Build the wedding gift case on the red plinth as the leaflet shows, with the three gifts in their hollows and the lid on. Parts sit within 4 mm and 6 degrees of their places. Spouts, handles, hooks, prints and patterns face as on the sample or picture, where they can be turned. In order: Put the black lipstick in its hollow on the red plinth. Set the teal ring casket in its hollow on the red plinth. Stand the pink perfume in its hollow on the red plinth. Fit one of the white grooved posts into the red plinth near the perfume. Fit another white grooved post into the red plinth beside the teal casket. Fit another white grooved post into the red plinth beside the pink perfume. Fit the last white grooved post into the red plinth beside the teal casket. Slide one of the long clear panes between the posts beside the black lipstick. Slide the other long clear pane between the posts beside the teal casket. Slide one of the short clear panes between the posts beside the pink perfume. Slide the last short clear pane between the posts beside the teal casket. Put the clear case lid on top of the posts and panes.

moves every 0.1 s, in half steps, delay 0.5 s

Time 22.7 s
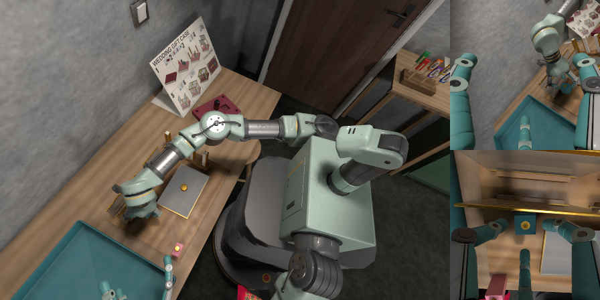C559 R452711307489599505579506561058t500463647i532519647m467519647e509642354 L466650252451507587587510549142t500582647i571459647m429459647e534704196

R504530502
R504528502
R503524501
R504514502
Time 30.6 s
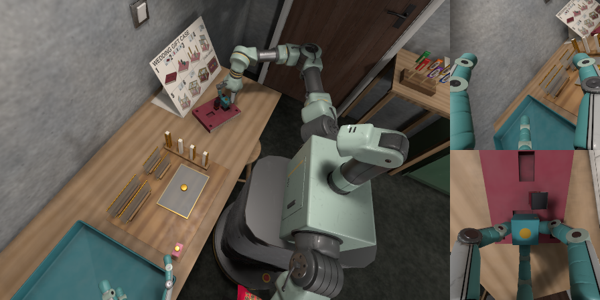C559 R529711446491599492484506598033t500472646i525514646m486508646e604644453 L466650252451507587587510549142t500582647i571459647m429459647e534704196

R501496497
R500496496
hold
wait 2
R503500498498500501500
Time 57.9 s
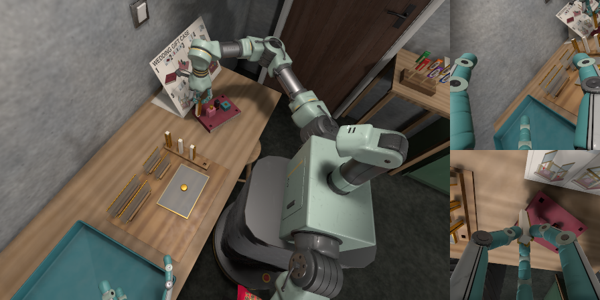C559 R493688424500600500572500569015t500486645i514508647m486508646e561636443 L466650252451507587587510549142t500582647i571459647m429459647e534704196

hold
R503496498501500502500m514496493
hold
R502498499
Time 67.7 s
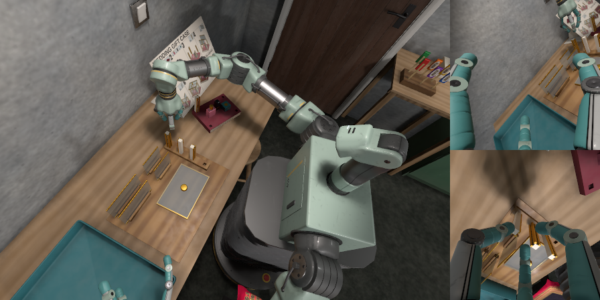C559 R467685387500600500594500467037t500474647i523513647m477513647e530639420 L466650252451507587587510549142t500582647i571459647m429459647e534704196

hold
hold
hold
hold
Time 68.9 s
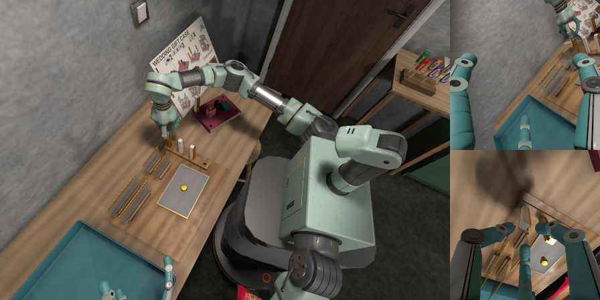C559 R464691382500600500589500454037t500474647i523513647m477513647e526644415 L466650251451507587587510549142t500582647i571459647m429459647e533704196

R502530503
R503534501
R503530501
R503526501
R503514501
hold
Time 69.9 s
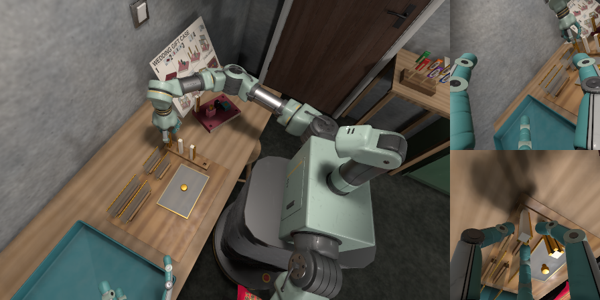C559 R464699382500600500589500455037t500474647i523513647m477513647e526649415 L466650252451507587587510549142t500582647i571459647m429459647e533704196

Rt500505500i496497500m504497500
Rt500505500i496497500m504497500
Rt500505500i495498500m504498500
Rt500505500i495498500m505498500
Rt500505500i497499500m501500500
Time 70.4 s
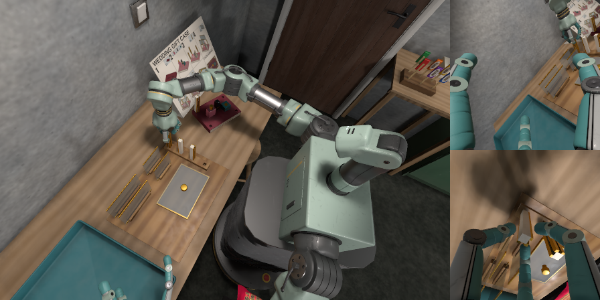C559 R464699382500600500589500455031t500477647i521512647m480512647e526650415 L466650251451507587587510549142t500582647i571459647m429459647e533704196

Rt500502499i497498499m503499499
Rt500504497i492496496m508496496
Rt500507496i488493493m513492493
Rt500509495i486493492m514492492
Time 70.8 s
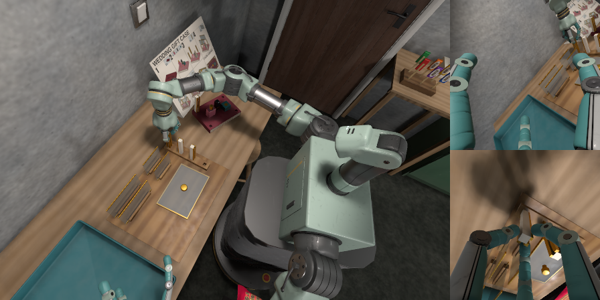C559 R464699382500600500589500455020t500483647i516509647m484509647e526650415 L466650251451507587587510549142t500582647i571459647m429459647e533704196

Rt500508496i487494493m513493493
Rm513494493
hold
Rm513495494
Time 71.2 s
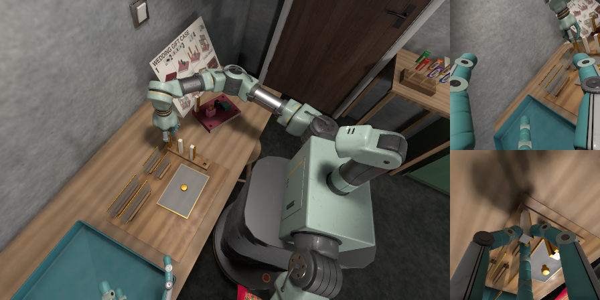C559 R464699382500600500589500455017t500485646i515508647m484509647e526650415 L466650251451507587587510549142t500582647i571459647m429459647e533704196

hold
hold
R504480502
R504464502
R506448506501502502500
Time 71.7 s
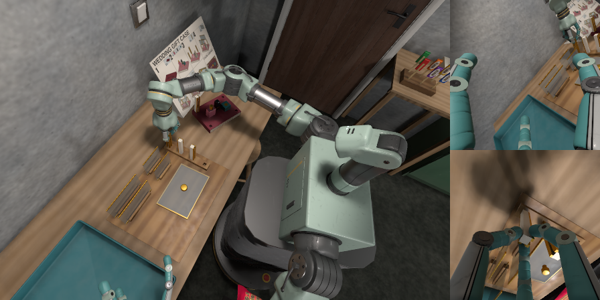C559 R464699382500600500589500455014t500487645i514507646m485507646e526650415 L466650251451507587587510549142t500582647i571459647m429459647e533704196

R513446511500508500500
R528456520500520500500t500507497i486496493m514495493
R544470532500530500500
R555480542500538500500
R560484546498542501500
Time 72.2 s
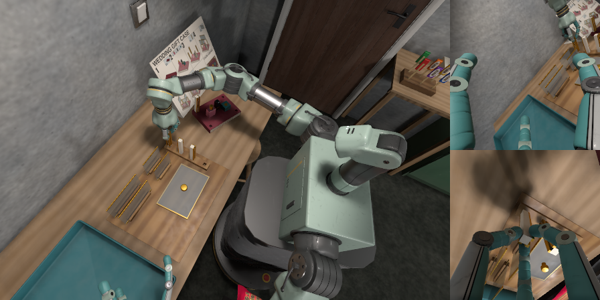C559 R464696382500600500589500455014t500487645i514507646m485507646e526648415 L466650252451507587587510549142t500582647i571459647m429459647e533704196

R561488545500542500500
R561492545500542500500e546520547
R561494545500542500500t500506497m514496493
R561494545499544498500e551508542
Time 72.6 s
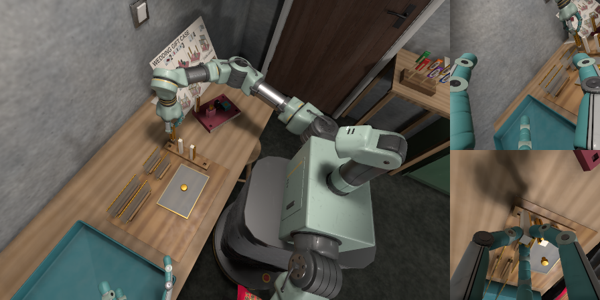C559 R470688386500600501582500443014t500487645i514508646m485507646e529643419 L466650251451507587587510549142t500582647i571459647m429459647e533704196

R562496547499544498500e552500541
R561494545500544500500e553498538
R560492546500542500500
R561496545500542500500
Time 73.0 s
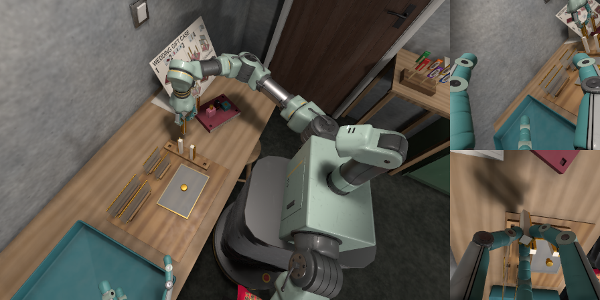C559 R481687394499600500564501423014t500487645i514508646m485507646e538645429 L466650252451507587587510549142t500582647i571459647m429459647e534704196

R561498545499542498500
R560498543500542500500
R559498544500544500500
R559498544500544500500e561498524
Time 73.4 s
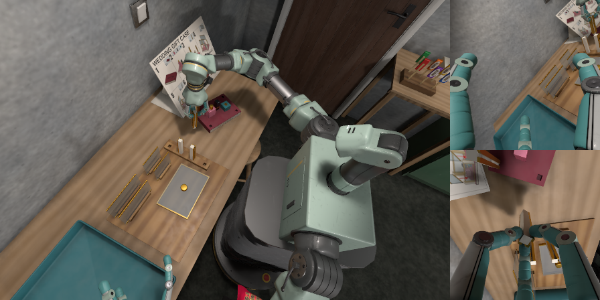C559 R492686403499600500539501408014t500487645i514508646m485508646e549646437 L466650252451507587587510549142t500582647i571459647m429459647e534704196

R561500545499542498500
R561500545499542498500
R561502545499542498500
R560502543502544499500
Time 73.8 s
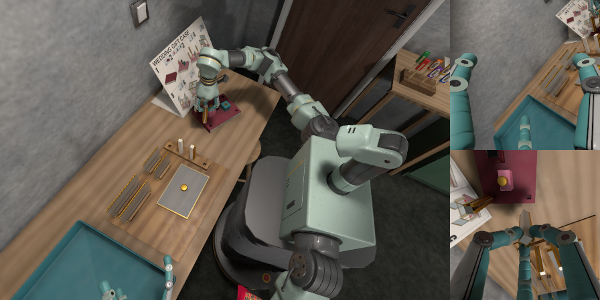C559 R503686411499600500513500401014t500487645i514508646m485508646e560648444 L466650252451507587587510549142t500582647i571459647m429459647e534704196

R560504543502542499500
R560504543500542500500
R559504544500542500500t500505498m515497493
R560506543500544500500
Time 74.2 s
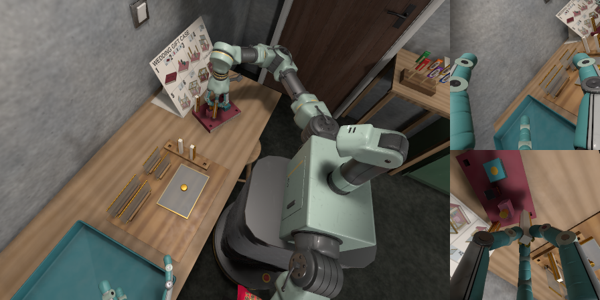C559 R514686420500600500485500401014t500487645i514508646m485508646e573648449 L466650252451507587587510549142t500582647i571459647m429459647e534704196

R560508543500544500500
R560510543500542500500
R557512541500538500500
R550514538502536499500
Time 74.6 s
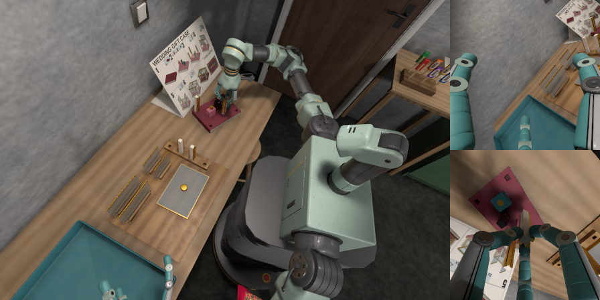C559 R525687428500600500458500409014t500487645i514508646m485508646e586649452 L466650252451507587587510549142t500582647i571459647m429459647e534704196

R536520525500526500500
R520524514500514500500
R509518504500506500500i485497493m514496493
R504508500
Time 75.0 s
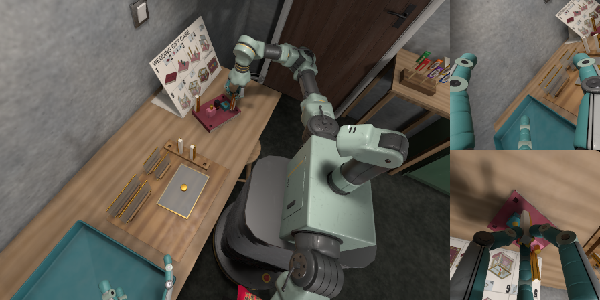C559 R536689436500600500435500424015t500487646i514508646m486509646e600649453 L466650252451507587587510549142t500582647i571459647m429459647e534704196

hold
R502498499t500504498
hold
hold
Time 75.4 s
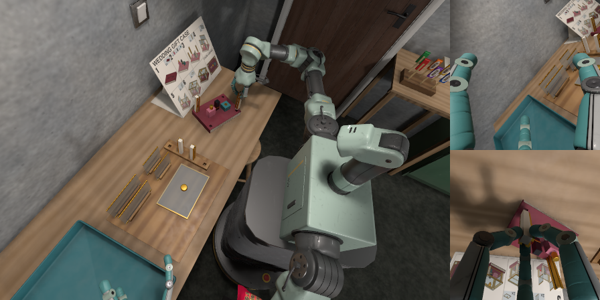C559 R542694441500600500424500435015t500487646i514508646m486509646e609649453 L466650252451507587587510549142t500582647i571459647m429459647e534704196

R501500497
R501504497
R501508497
R501508497
R503506498499500503500
R504504500
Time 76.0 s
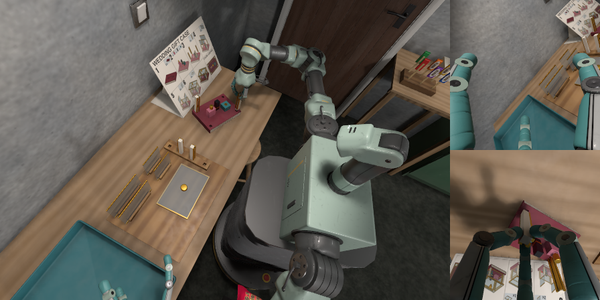C559 R542694441500600500424500435015t500487646i514508646m485509646e610649453 L466650252451507587587510549142t500582647i571459647m429459647e534704196

R505504501498500504500
R506504503m515496493
Rt500503499
Ri485496493
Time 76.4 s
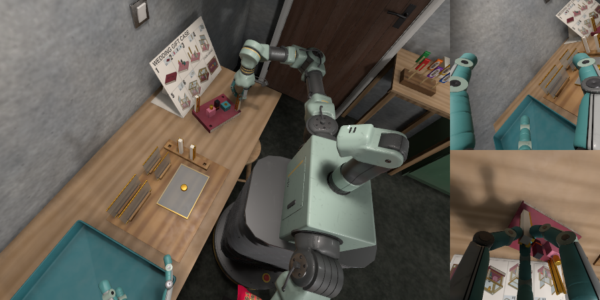C559 R541696441500600500424500435015t500487645i514508646m485509646e610649453 L466650252451507587587510549142t500582647i571459647m429459647e534704196

R502502499500502500500
hold
hold
Rt500502499i489497495m512497495
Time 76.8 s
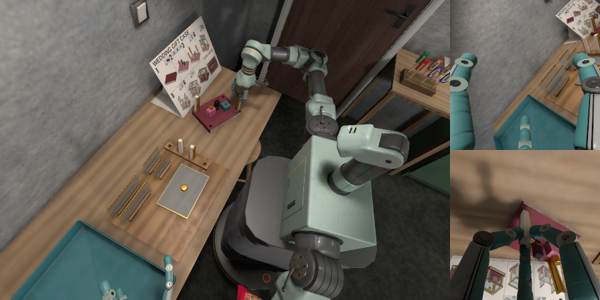C559 R542697441498600499424498435014t500488645i514509646m485509646e612648453 L466650252451507587587510549142t500582647i571459647m429459647e534704196

Rt500501500i496499499m504499499
Rt500499500i501500500m499500500
Rt500498500i502501500m498501500
Rt500496500i502502500m497502500
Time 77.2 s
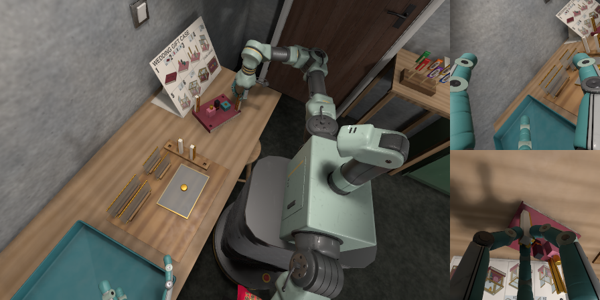C559 R542697441498600499423498436015t500487646i514508646m485509646e612648453 L466650252451507587587510549142t500582647i571459647m429459647e534704196

Rt500495500i503503500m497502500
Rt500493501i505503500m496503500
Rt500494501i503502500m498501500
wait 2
R502494499t500499500
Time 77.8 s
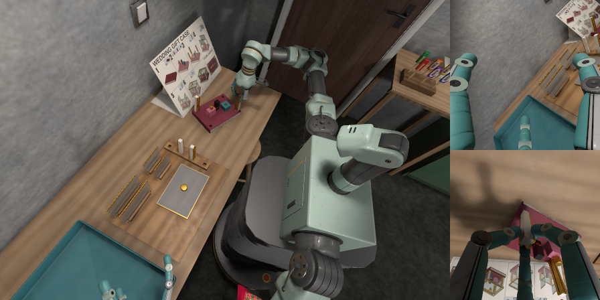C559 R542697441498600499423498436021t500484646i517510647m483510646e612648453 L466650252451507587587510549142t500582647i571459647m429459647e534704196

R502482499t500499500
R502466499t500505500i497498500m503498500
R499460498502500499500i496497500m504498500
R498462497502500496500t500505500i496497500m504498500
R498476497t500505500i496497500m504498500
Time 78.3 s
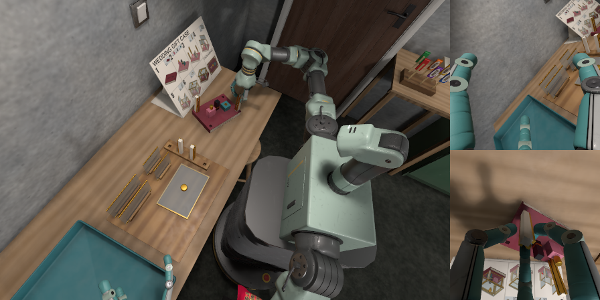C559 R542697441498600499423498436030t500478647i520512647m480511646e612648453 L466650252451507587587510549142t500582647i571459647m429459647e534704196

R499488498t500505500i496497500m504498500
R502496499t500505500i496497500m504497500
Rt500505500i495497500m504497500
Rt500505500i495498500m504497500
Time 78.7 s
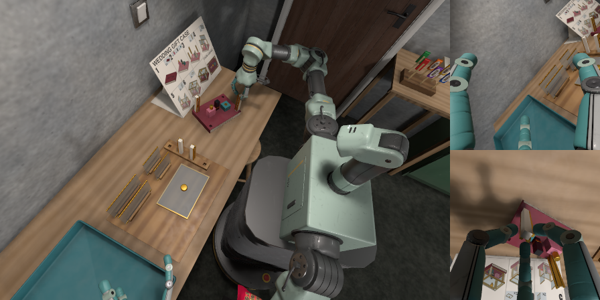C559 R542693441498600499423498436025t500481647i518511647m482510647e611648453 L466650252451507587587510549142t500582647i571459647m429459647e534704196

Rt500505500i495498500m505498500
Rt500505500i495497500m505498500
Rt500505500i495497500m505498500
Ri495497500m505497500
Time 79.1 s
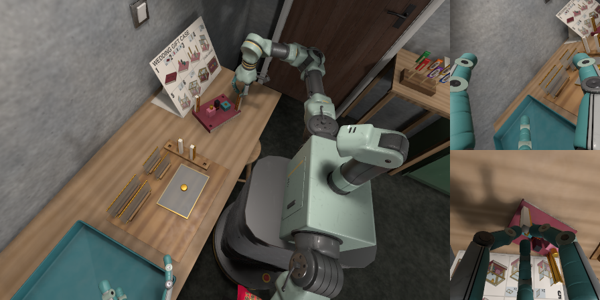C559 R542690441500600500423500436014t500486647i514507647m486508647e609648453 L466650252451507587587510549142t500582647i571459647m429459647e534704196

R501498497t500503498i496497498m504497498
Rt500506497i493496496m506496496
Rm506496496
hold
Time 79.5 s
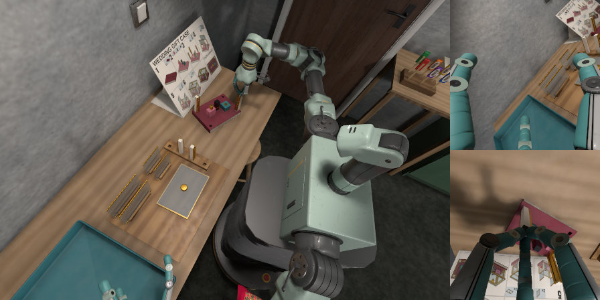C559 R542690441500600500423500436002t500492647i508505647m491505647e609648453 L466650252451507587587510549142t500582647i571459647m429459647e534704196

Ri493496496m506496497
hold
hold
R502504499
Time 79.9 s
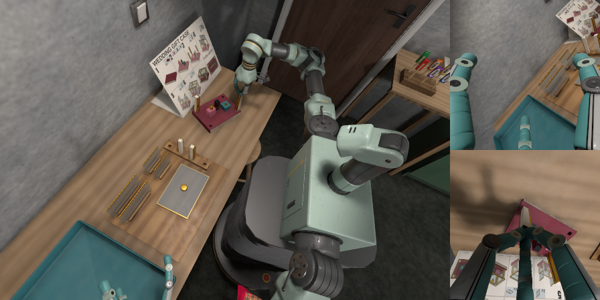C559 R542690440500600500423500436000t500493647i507504648m493504647e609648453 L466650252451507587587510549142t500582647i571459647m429459647e534704196

R502510499i494496497
R502516499
R502518499
R503524501t500510495i488493493m512493493
R503528501t500521487i475485481m524486481
R503530501t500530479i466479467m534480468
R503530501t500530478i465479466m534480466
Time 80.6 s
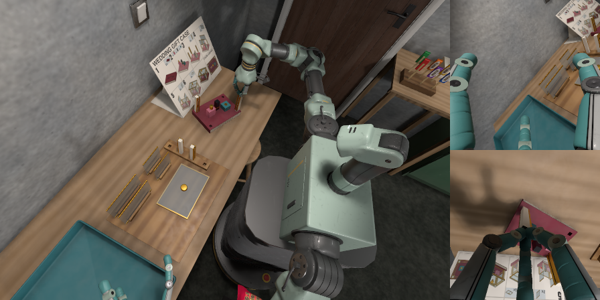C559 R542691440500600500423500436000t500494647i506504648m493504647e609648453 L466650252451507587587510549142t500582647i571459647m429459647e534704196

R501534502m534480467
R502538503499498498500t500528479i467480467m533480468
R502526503t500520486i474484478m526484478
R502510503t500505496i491494493m509494493
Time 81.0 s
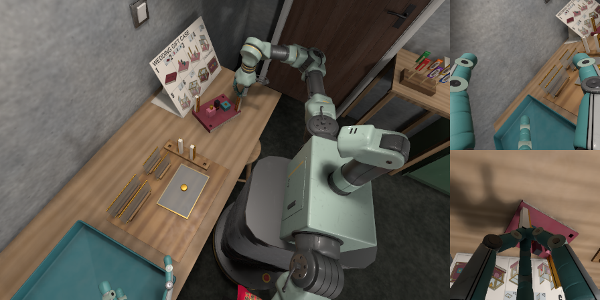C559 R542694440500600500423500436000t500495647i505504647m494504647e610649453 L466650251451507587587510549142t500582647i571459647m429459647e534704196

R502496503t500493500i504501500m496501500
R501486502t500493501i506502501m495503501
R504484500i505502501m496502501
R505486497
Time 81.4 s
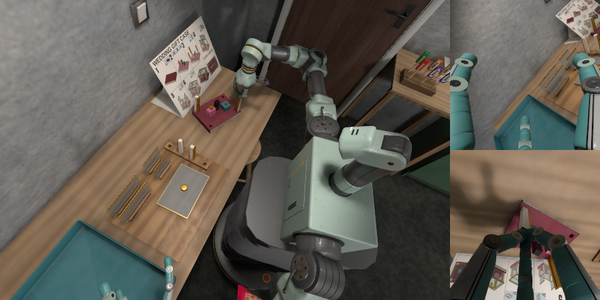C559 R542694440499600501423499436000t500496646i505504646m495504646e610649453 L466650251451507587587510549142t500582647i571459647m429459647e533704196

Rt500499500
hold
hold
R500498500
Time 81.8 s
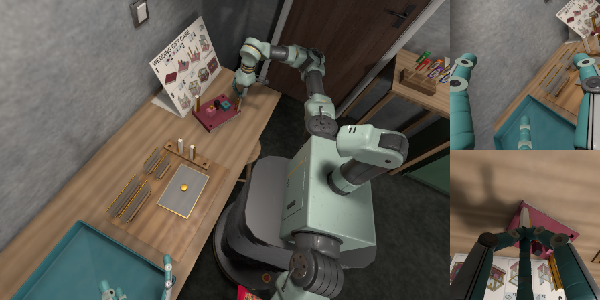C559 R541693441500600500424500436003t500490646i508504646m492505646e609649453 L465650252451507587587510549142t500582647i571459647m429459647e533704196

hold
R497490495500498500500t500492500i507504500m493504500
R491478489500494500500t500486500i512507500m487507500
R478472474500484500500
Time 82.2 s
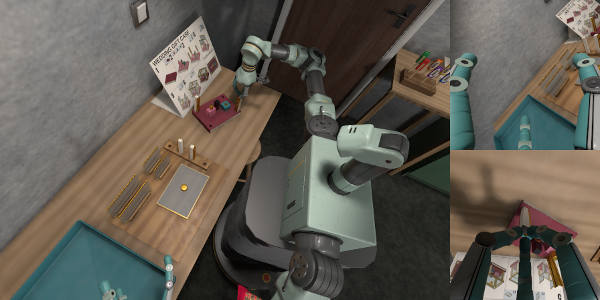C559 R542692440500600500424500435008t500488647i511506647m490506647e609648453 L466650252451507587587510549142t500582647i571459647m429459647e534704196

R460472456500474500500
R445476442500464500500
R438480434500458500500m499501500
R436484431500456500500
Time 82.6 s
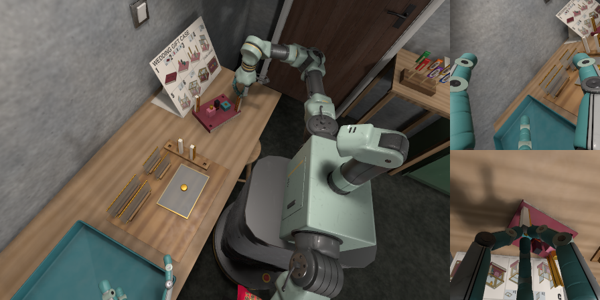C559 R542692440500600500424500435011t500486647i512507647m489506647e609649453 L466650252451507587587510549142t500582647i571459647m429459647e534704196

R436486431500456500500
R435488429500456500500
R435490429500456500500e409484480 Le498500501
R435492429500456500500e410480474
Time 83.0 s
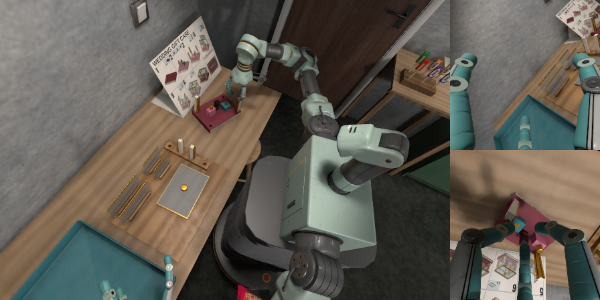C559 R535687434500600500434500425036t500474647i522513647m477513647e599650453 L466650252451507587587510549142t500582647i571459647m429459647e534704196

R436492431501456502500
R436494431499456503500
R436498431498456501500
R436498431500456500500
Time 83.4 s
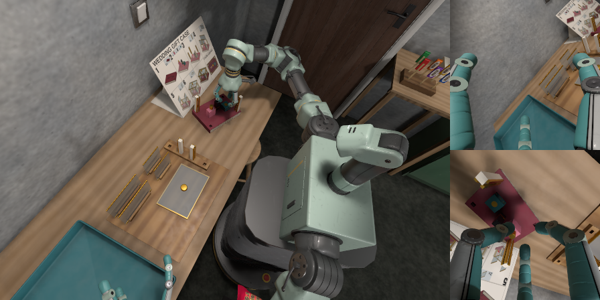C559 R522685421500600500458500409036t500474647i523513647m477513647e581650451 L466650252451507587587510549142t500582647i571459647m429459647e534704196

R436500431500456500500
R436500431501456502500
R436502431498458501500
R434502432498456501500
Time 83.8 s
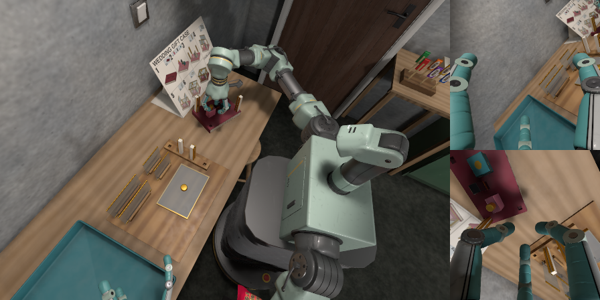C559 R510684408500600500486500401036t500474647i523513647m477513647e564647446 L466650252451507587587510549142t500582647i571459647m429459647e534704196

R435506434500456500500
R438510434501458502500
R443514439501462502500
R455518452499468503500
